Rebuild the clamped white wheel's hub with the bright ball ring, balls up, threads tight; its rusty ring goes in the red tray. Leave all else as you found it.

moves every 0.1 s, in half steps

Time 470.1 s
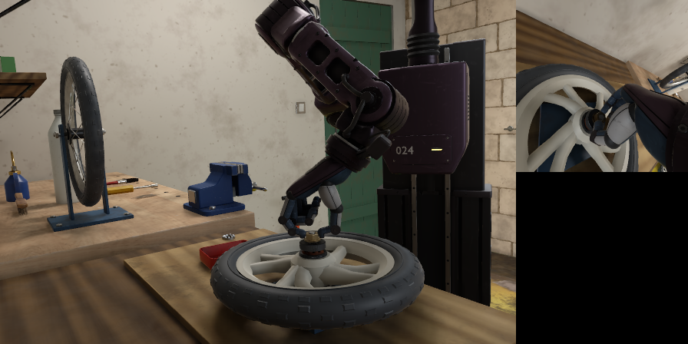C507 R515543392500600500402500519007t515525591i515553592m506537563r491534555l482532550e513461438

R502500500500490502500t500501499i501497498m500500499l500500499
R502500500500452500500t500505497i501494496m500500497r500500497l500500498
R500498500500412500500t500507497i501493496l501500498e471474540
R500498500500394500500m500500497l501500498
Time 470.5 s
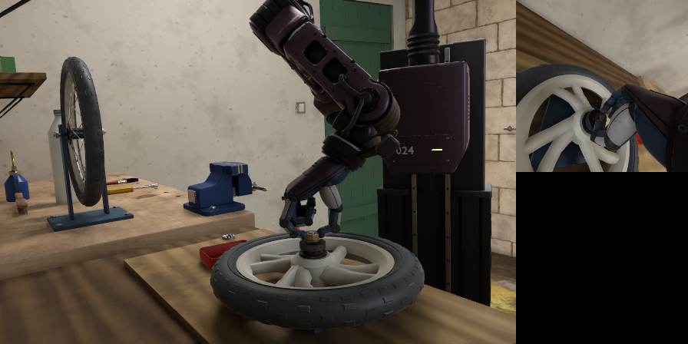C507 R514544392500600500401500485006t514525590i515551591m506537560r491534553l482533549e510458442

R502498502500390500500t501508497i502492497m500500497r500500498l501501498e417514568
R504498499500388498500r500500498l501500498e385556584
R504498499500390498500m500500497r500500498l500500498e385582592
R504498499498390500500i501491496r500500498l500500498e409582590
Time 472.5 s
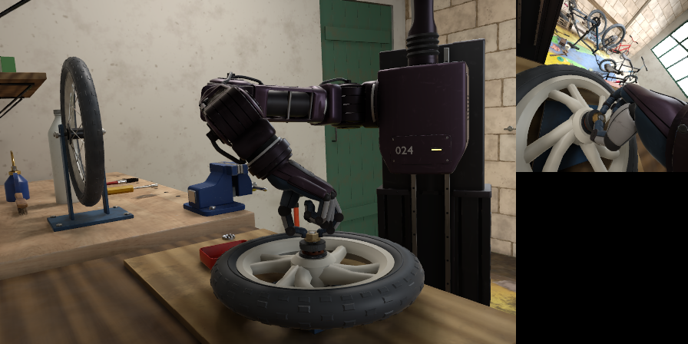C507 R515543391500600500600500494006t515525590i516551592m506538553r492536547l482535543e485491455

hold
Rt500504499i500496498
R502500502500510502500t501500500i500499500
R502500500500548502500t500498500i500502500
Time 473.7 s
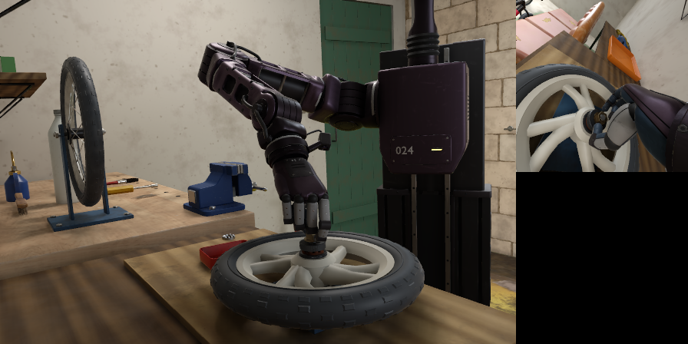C507 R515544392500600501526501403014t514521591i514559592m506536561r492534552l482533547e482473469

R500498500500574500500r500501503e493528495
R500496498498584500500r500500502l501500501
R502498500498598500500l501500501
R504498499500606500500l500500501e538482432
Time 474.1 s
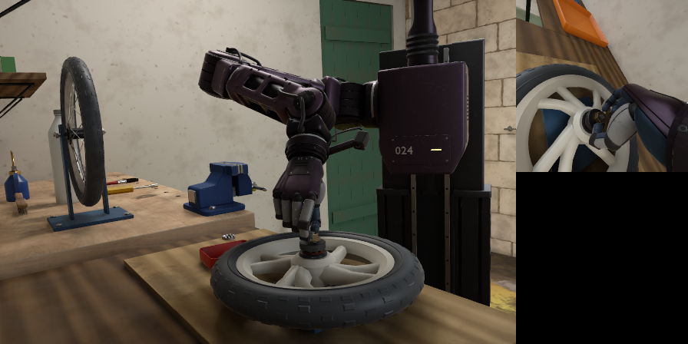C507 R514543392501600500456500410014t514521591i514558592m506537562r492534555l482533548e482477465

R504500501500612502500l500500501e565450413
R504500501500614502500l500500501e591426408
R502498502502612502500e610422413
R500496502502614502500l500500501e612440423
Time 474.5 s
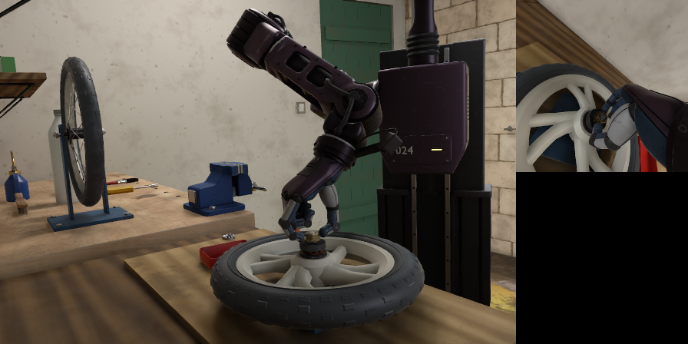C507 R514544392501600500405501470014t514521591i514558592m506537562r492534556l482533549e500464447

R502496502500614502500e600468435
R504498501500590502500
R504496501502544502500e533500478
R502498502502512500500
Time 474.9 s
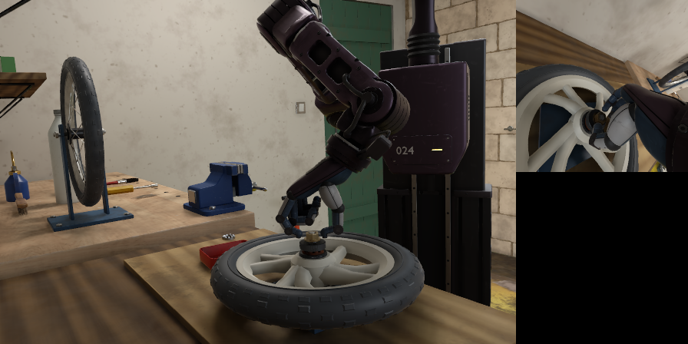C507 R515543392500600500402500521014t514521591i514558592m506537562r492534556l482533550e514461437

hold
hold
R504500501500498500500t501505500i501495500
hold
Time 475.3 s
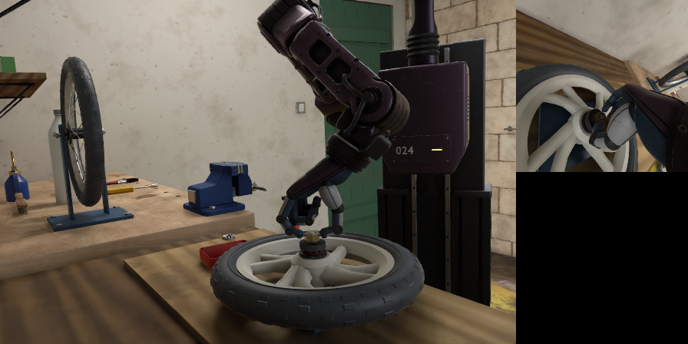C507 R515543392500600500402500520011t515523591i515556592m506537562r492534556l482533550e514461437

R502498500500496500500t500504500i500495500
Ri501495500
R502498502500496500500t499498499i500499499
R502498502500490500500t500501498i501496498m500500499r500500499l501500499
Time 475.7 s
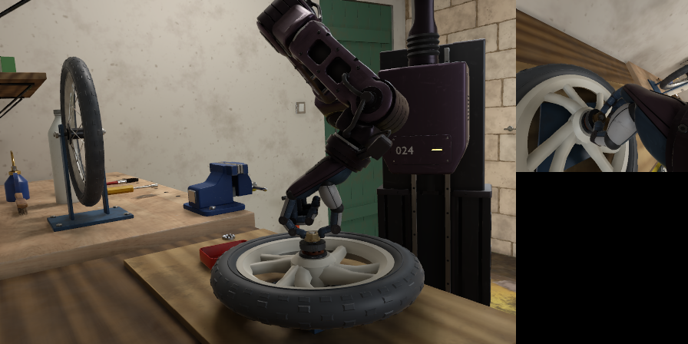C507 R515543392500600500401500517008t514524591i515553592m506537562r492534555l482533550e514460438

R500500500498454500500t501505497i501494496m500500497r500500497l501500498
R500498500498414500500t501506497i501493496
R502498502500394500500t501507498i501492497m500500497l500500498
R502500500502390500500t500508497m500500497r500500498l500500498e413522567
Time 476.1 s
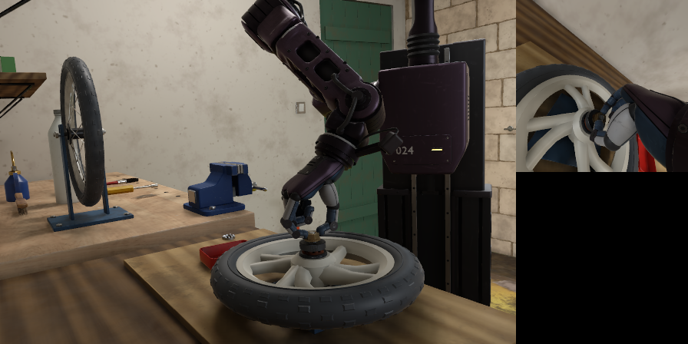C507 R514543392500600500410500457006t515525590i515551591m506537559r492534553l482533547e507457445

R504500499500388500500r500500498e383564582
R502500500498388498500m500500497r500500498l500500498e387582592
R502500500500390500500i502491496r500500498e413576589
R502500500500392500500
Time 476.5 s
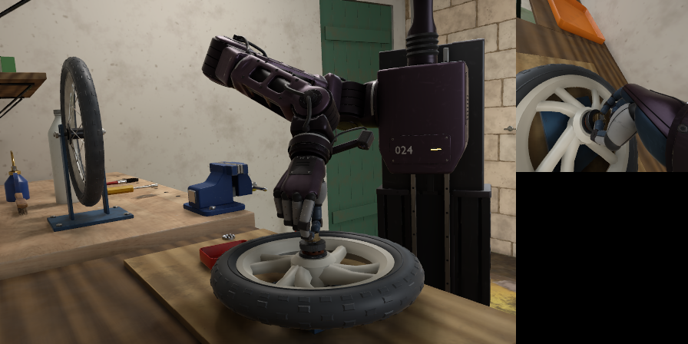C507 R514543392500600501470501405006t515526590i515551592m506537556r492534550l482533545e485471462

R502500500500404500500m500500498r500500498l500501498
R504500499498420498500
R504500501500428498500
R502500500500432500500m500501498r500501499l500501499e495510505
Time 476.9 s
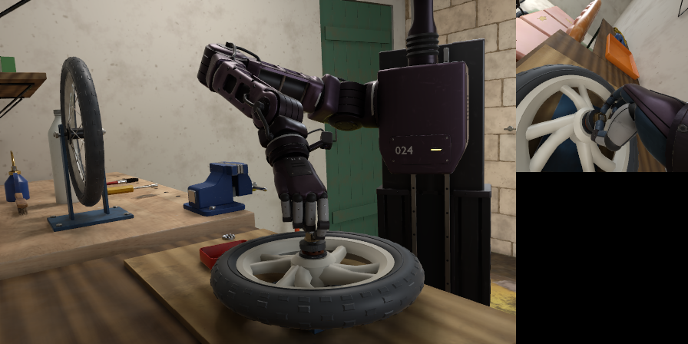C507 R514543392500600501523501403006t514526590i516551592m506537554r492534549l482534544e482473469

R502500500500434500500
R502500500498432500500
R502500500500422500500
R504500499500406500500r499501499e504556465
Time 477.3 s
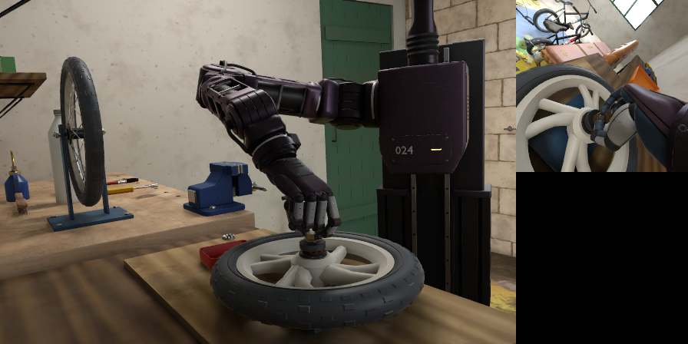C507 R514543391499600501573501432006t515526590i516551592m506538552r492535548l482535543e480483468

R504500499500394500500
R504500501500390500500
R504500501500412498500e531522437
R504500501500456498500
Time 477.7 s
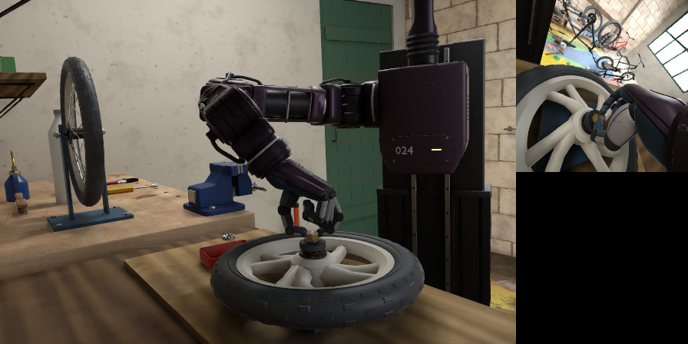C507 R515543391501600500600499493006t515526590i516551592m506538552r491535547l482535543e484491456

hold
hold
Rt500506498i500494497r500501500
R502500500500510502500t500502499i500498499
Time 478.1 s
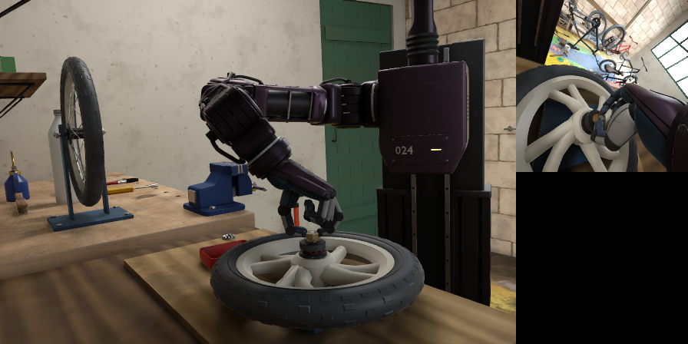C507 R515543391501600500600499494006t514525590i515551592m506538552r491536547l482535543e485491455

R502500500500548502500t500499500i500501500r500499500
R500500500500588502500t500496500i500503500r500499500
R500498502500606500500t500494501i500505500e472462568
R500498502500604500500t500494501i499507500m500499504r500500503l501498502
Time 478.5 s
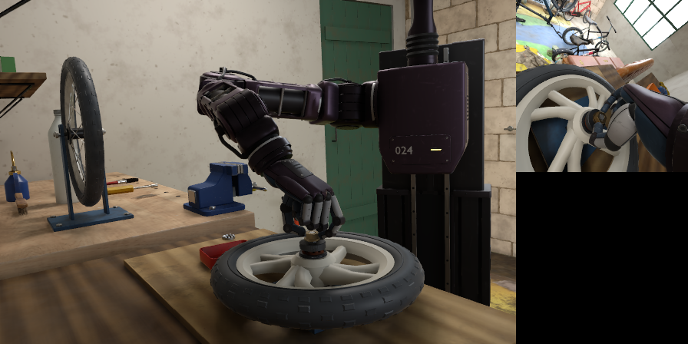C507 R514543391499600501584501445012t514522590i515554592m506538552r491535547l482535543e480487465

R502498500498592500500t500498500m500498506r500499503l501498503
R504498499498576500500t500501500i499502500m500499507r500499506l500499504e511432514
R502498502500568500500m500500505l500499503e517436503
R503498504500568500500m499500504e509468503
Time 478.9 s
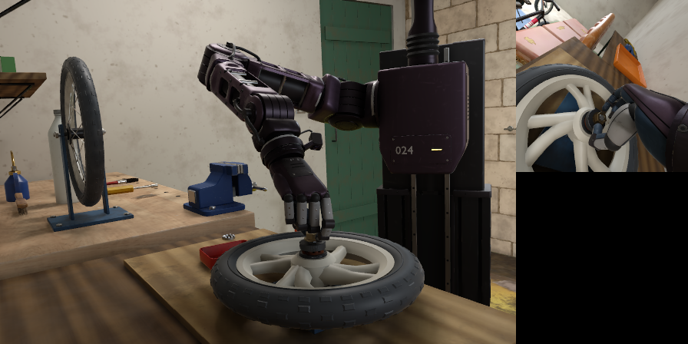C507 R514543391499600501538501407015t514520591i514559592m506536560r492534553l482533547e482473469

R503500504500572500500r500500502l500500501e494512503
R500498500500574500500r500500502l500500501
R500498498498584500500l500500501
R502498500498598500500l501500501
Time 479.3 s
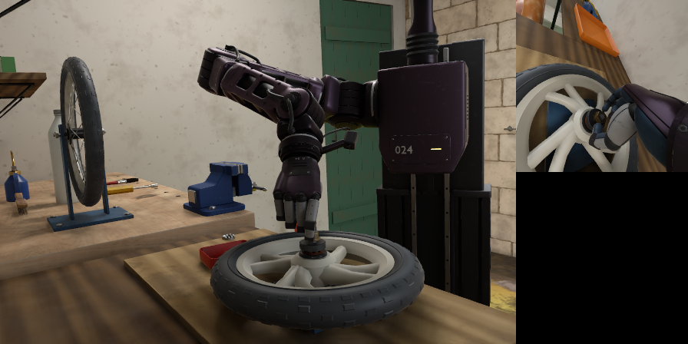C507 R514543392500600501475501403014t514521591i514558592m505536562r492534555l482533549e482475467

R504498499498608500500l501500501e535490435
R504498499500612502500l500500501e564456415
R504500501502614502500l500500501e593428408
R503498504502612502500e612422412
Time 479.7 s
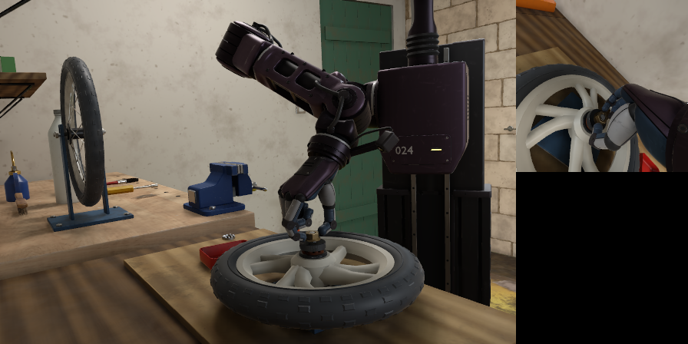C507 R515544392501600500412501452014t514521591i514558592m505536562r492534556l482533550e494468451

R503496504501614504500e614440422
R502496502500614502500e600470435
R504498501500588500500e569492455
R504498499502544500500
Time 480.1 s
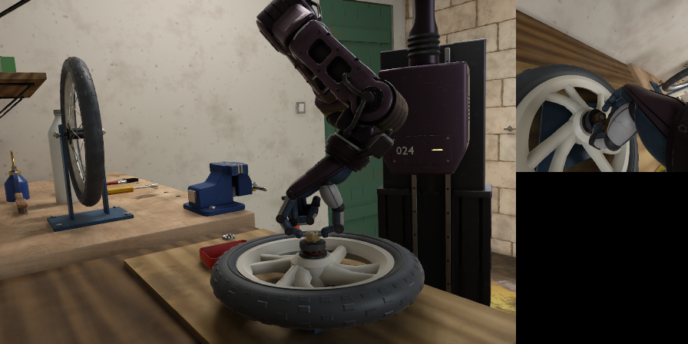C507 R515543392500600499402500519014t514521591i514558592m505536562r492534556l482533550e513460438

R502498502
hold
hold
hold
Rt500505500i500495500
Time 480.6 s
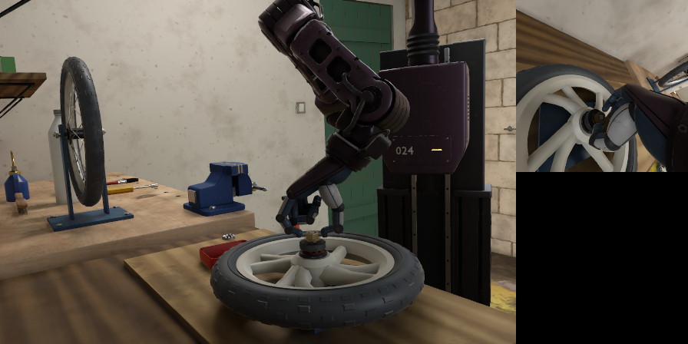C507 R515543392500600500402500521014t514521591i514558592m505536562r492534556l482533550e514460437

R502500500500498500500
R502500500500496500500i501495500
Ri501495500
R502498502498498502500t500497499i500499499
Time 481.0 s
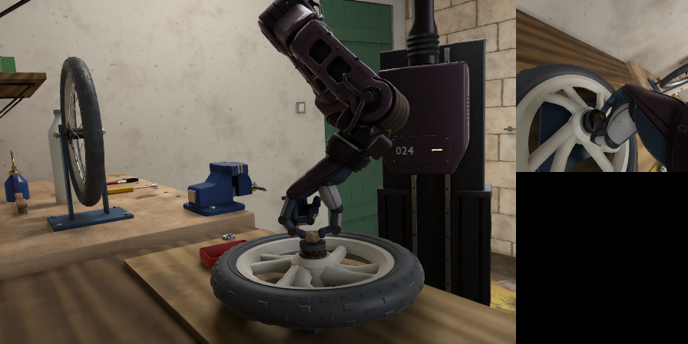C507 R515543392500600500402500519007t514525591i515553592m505536562r492534556l482533550e514460437

R502498502498490502500t500500499i500497498r500500499l500500499
R500498500500452500500t501504497i501494496m501500498r500500497l501500498
R500498500500412500500t501507497i502492496m501500497
R500498502500392500500l501500498
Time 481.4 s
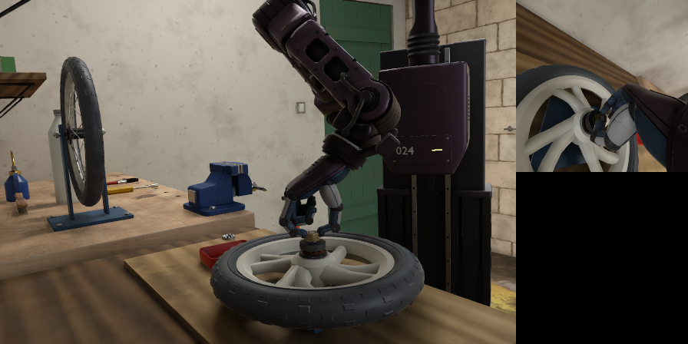C507 R514543392500600500401500486006t515525590i515551591m506536560r492534553l483533548e510458442

R502500502500388500500t500508497i501492497m500500497r500500498l501500498e407522570
R504500499502388498500r500500498e381562583
R504500499500390498500m500500497r500500498l500500498e385586592
R502500500498390500500r500500498l500500498e411580589
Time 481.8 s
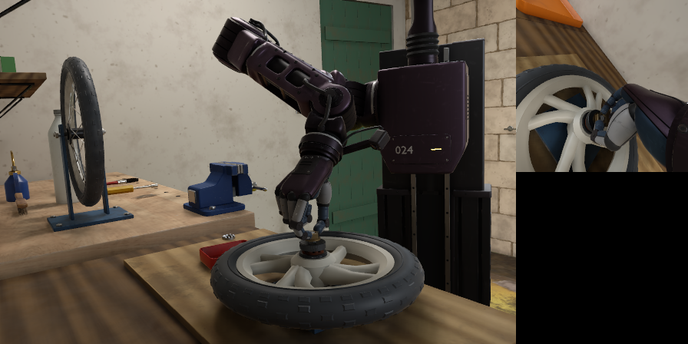C507 R514543392500600501435501424005t515526590i515551591m506536557r492533552l483533546e489467458

R502500500498394500500
R502500500500406500500m500500498r500500498l500501498
R502500502500422500500
R502500500500428498500
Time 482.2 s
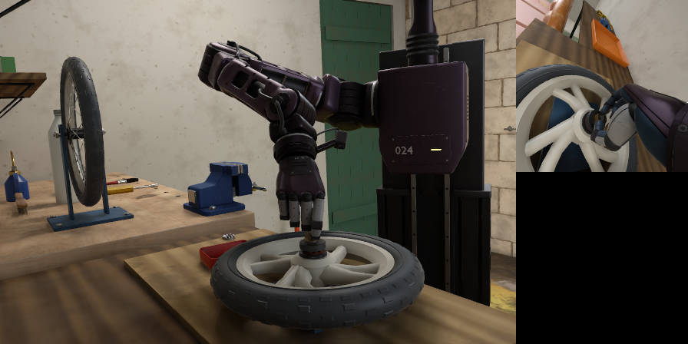C507 R515543392499600501509501400005t514526590i515551591m506536554r492533549l482533544e482473469

R500500500500432498500t501507497m500501499r500501499l500501499e490522510
R502500500500432500500
R502500500500430500500
R502500500500422500500
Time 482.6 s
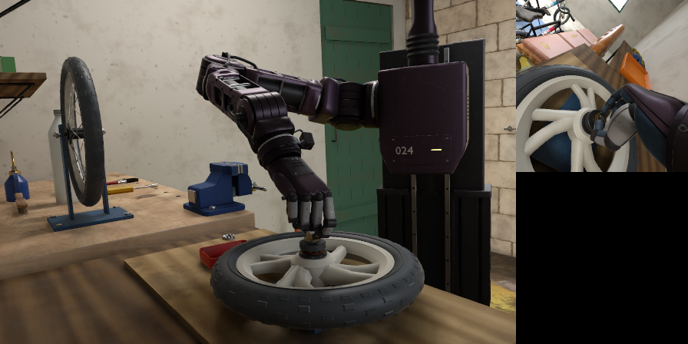C507 R515543392500600501556501417006t515526590i515551591m506537553r492534548l482534543e480480470

R502500500500406500500m500501499r500501499l500501500
R504500499500396500500e517548446
R504500499500390498500
R504500499500412498500
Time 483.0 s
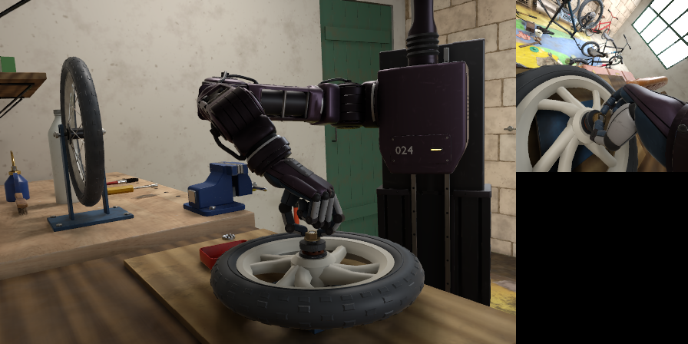C507 R515543391500600500597500475006t515526590i515551591m506538553r492535547l482535543e483491459

R504500499500456500500t499507497r499501499
hold
R502500502500498502500
hold
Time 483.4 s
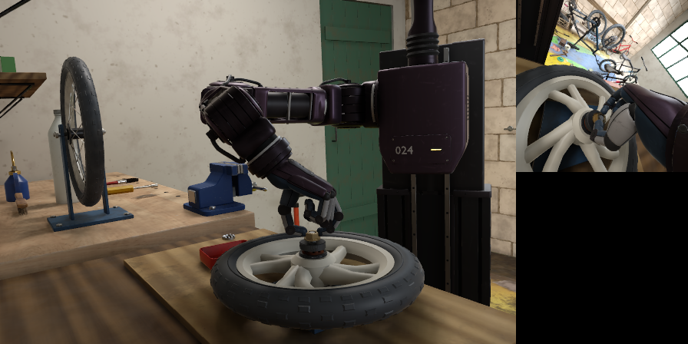C507 R515543392500600500600500495006t515525590i515551591m506538553r491536547l482535543e485492455

hold
R502500500500502502500t500504499i501496498
R502500500500510500500t500501500i500499500e497492505
R502500500500548500500t500498500i500502500e481482538
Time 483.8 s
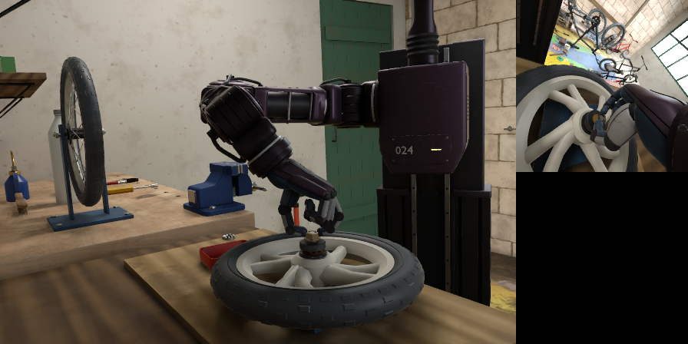C507 R515543391500600500600500492007t515525590i515551591m506538553r491536547l482535543e485492455

R500500500500588502500t499495501i499505500
R500500502500604500500t499495500i499505500
R500498502498606500500e482452558
R502498502498592500500t500500499i500503500m500499502r500500501l500500501e500430533
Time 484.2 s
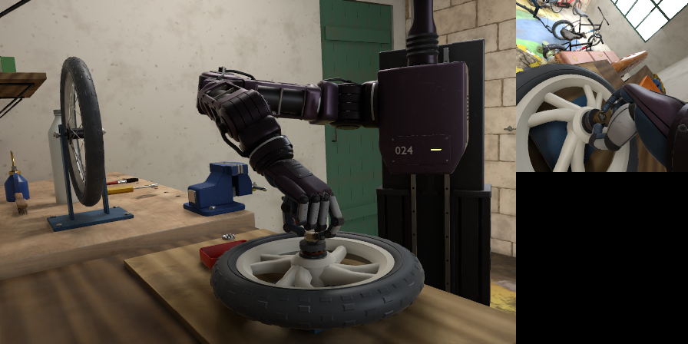C507 R514543391499600501571501430014t514520590i514556592m506538553r491536547l482535543e479485468

R504496501498576498500t500501500m500499505r500499503l500498502
R504498501500568498500m500498506l501498505
R503500504502566500500m500499506r500499505l500499503e510470500
R503500504502570500500m500500505e494514503
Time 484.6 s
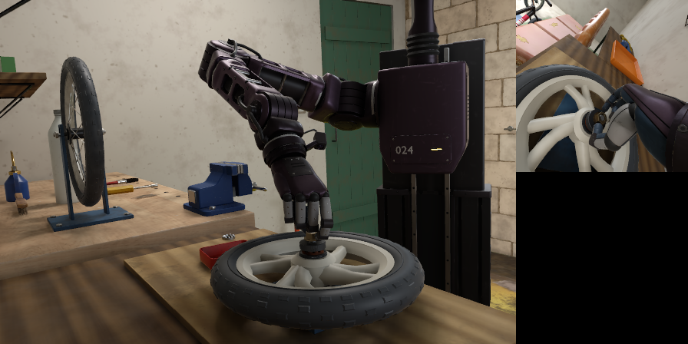C507 R515543392500600501527501404013t514521590i514558592m506536559r491535550l482533547e482472469

R500498500498576500500r500500503l500500501e489536498
R500496498498584500500
R502498498498598500500r500500502l501500501
R504498499500608502500l500500501e536486430
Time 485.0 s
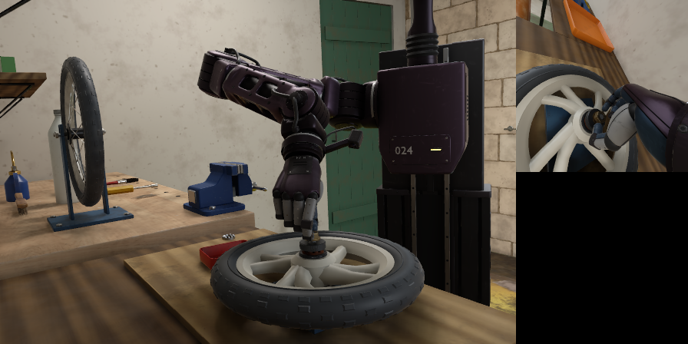C507 R514543392501600500465501406014t514521590i514558592m506537562r491535554l482534548e482477465

R504500501500612502500l500500501e562454416
R504500501500612502500l500500501e587428411
R502498502500612502500r500499501e608422413
R502496502502612502500l501500501e612438423
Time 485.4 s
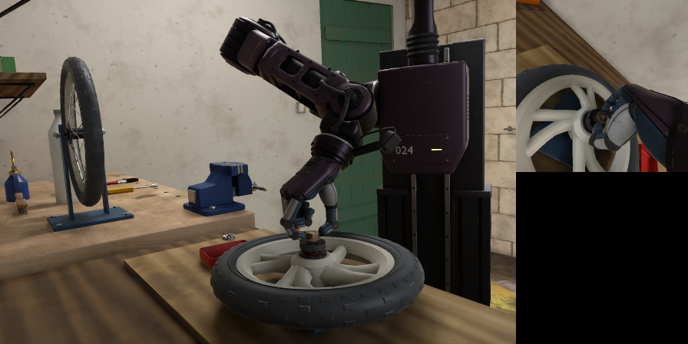C507 R515543392501600500412501452014t514521590i514558592m506537562r491534555l481534549e499465447

R502496502502612502500e604462434
R502496502500588502500e577484453
R504498501500546502500l500499501
hold
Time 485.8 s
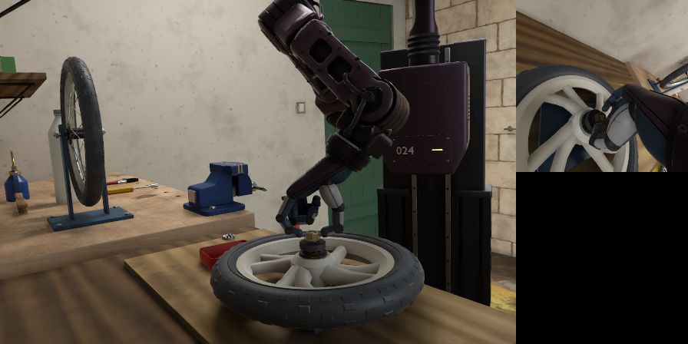C507 R515543392500600500402500520014t514521590i514558592m506537562r491533556l482533550e514460437

R502498502
hold
hold
Rt500505500i500495500
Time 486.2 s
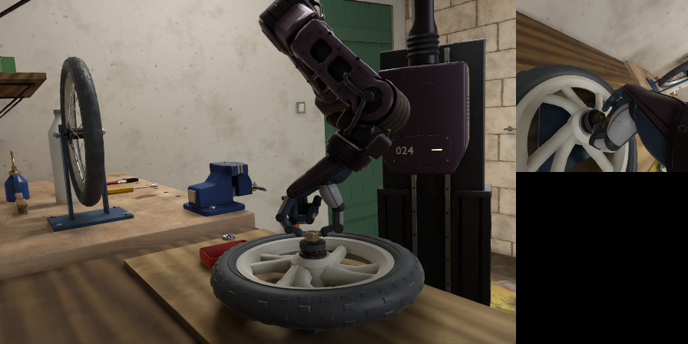C507 R515543392500600500402500521014t514521590i514558592m506537562r491533556l482532550e515460437

R502500500500498500500
R502500500500496500500i500495500
Ri501495500
R502498502500498500500t500498499i500499499
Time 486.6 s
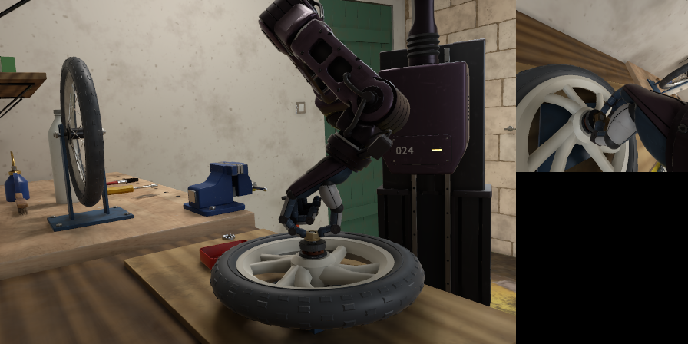C507 R515543392500600500402500519007t514525591i515552592m506537562r491533556l482532550e514460437

R502498502500490500500t501501498i501497498m500500499r500501499l501501499
R502498500500452500500t501505497i501494496m500500497r500500497l501500498
R500498500500412500500t501506498i501493497l501500498
R500498502500394500500t500507498i501492497m500500497l501500498e437492556
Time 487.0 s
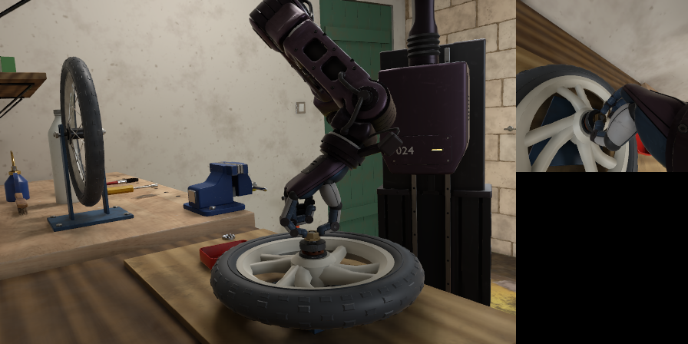C507 R514543392500600500403500475006t515525590i515551591m506537559r491533553l482533548e510458442

R502500502500392498500m500500497r500500498l501500498e411520567
R504500499500390498500t500508497r500500498l500500498e389556581
R504502499500388498500i501491496m500500497r500500498l500500498e387582592
R502500500498388500500i502491496r500500498l500500498e409582590
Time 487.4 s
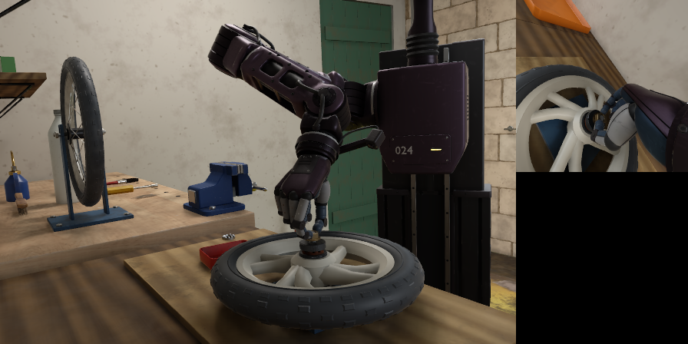C507 R514543392501600501451501413006t515526590i515551591m506537556r492533551l482533546e490467458

R502500500498394500500
R502502500500406500500m500500498r500500498l500501498
R502502500500420500500
R502502500500428500500
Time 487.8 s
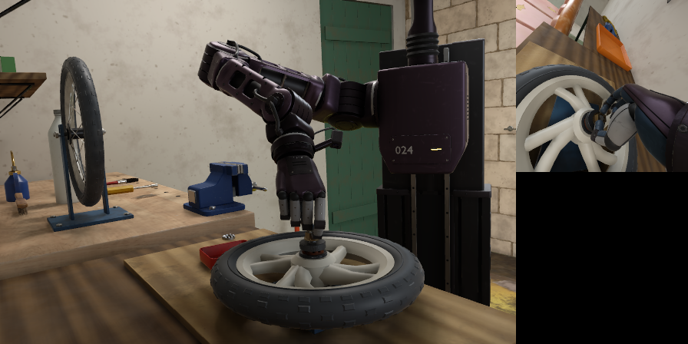C507 R514543392499600501515501401006t514526590i516551592m506537554r492533549l482534544e482472469

R502500500500430498500m500501499r500501499l500501499e486530513
R502500500500432498500e478564512
R502500500500430500500e480578504
R502500500500420500500
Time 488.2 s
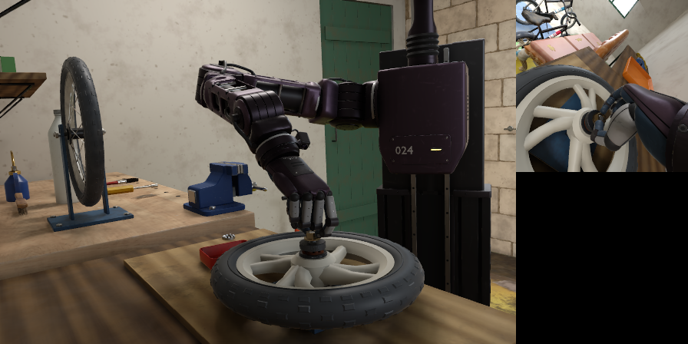C507 R515543391499600501561501421006t515526590i516551592m506538553r492534548l482535543e479483470

R504500499500404500500r500501499
R504500499500394500500
R504502501500390500500e533530425
R504500501500408498500e536502432
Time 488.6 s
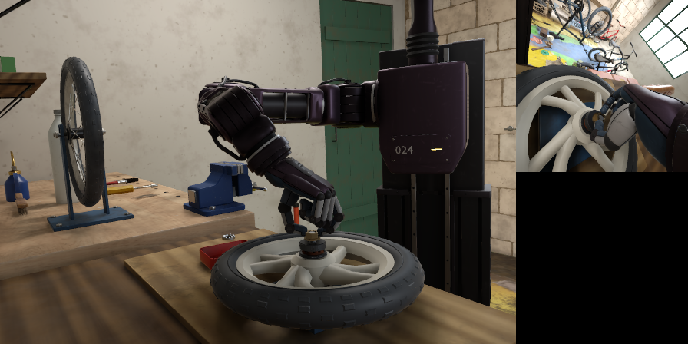C507 R515543391500600500597500476006t515526590i516551592m506538553r492535547l482535543e483492459

R504500501500436500500e531488448
R504500501500454502500e529474458
R504502501500460502500e533456459
R506502501500462502500e547432455
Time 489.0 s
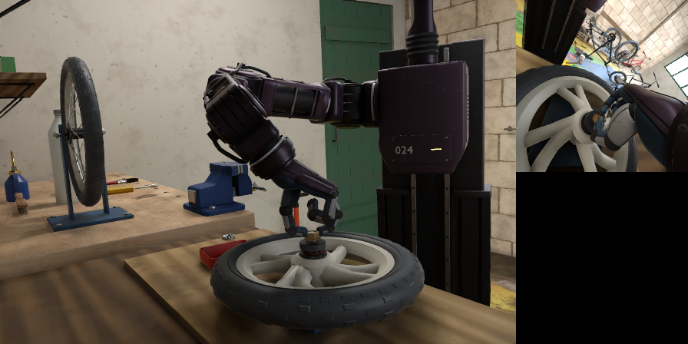C507 R515543392501600500598499519006t515525590i516551591m506538553r492535547l482535543e489487450

R504502501500462502500e564420448
R502498500500476502500e554440462
R502496500500490502500
R502494502
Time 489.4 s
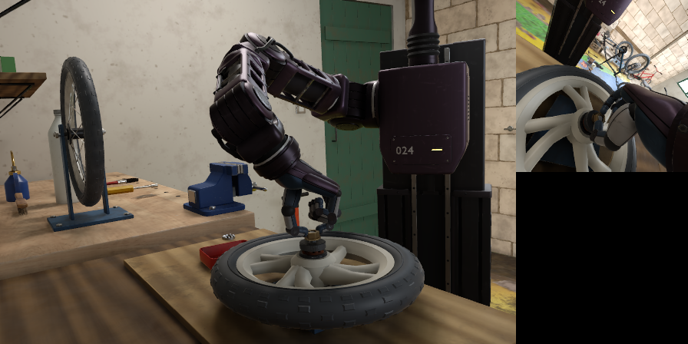C507 R515542391501600500594499533006t515525590i516550591m506538553r492535547l482535543e498476442

R502494502
R502494502
hold
hold
hold
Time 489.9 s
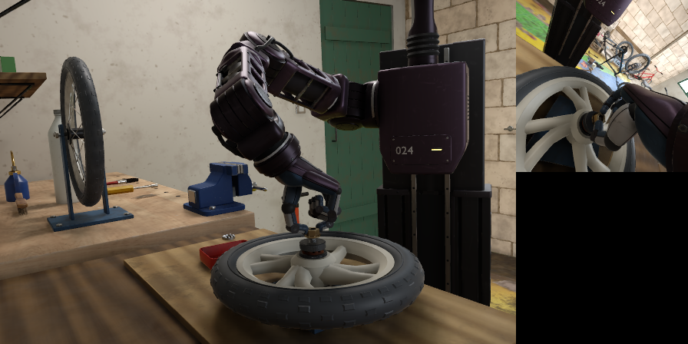C507 R515542392500600500594500533006t515525590i516550591m506538553r492535547l482535543e499475442

hold
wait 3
R502494502
R502488502498504502500
R502482500500516500500
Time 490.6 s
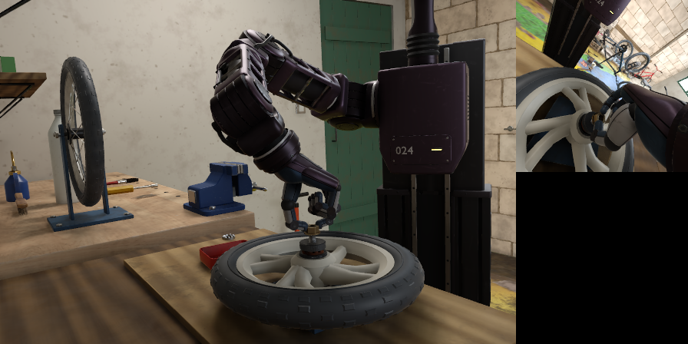C507 R515540392499600499595501530006t515525590i516550591m506538553r492535547l482535543e498474443

R498476502502528500500
R486470511500536500500e467488543
R469464522500538500500t502510496r500501499e452494562
R448474536500538500500e443508576
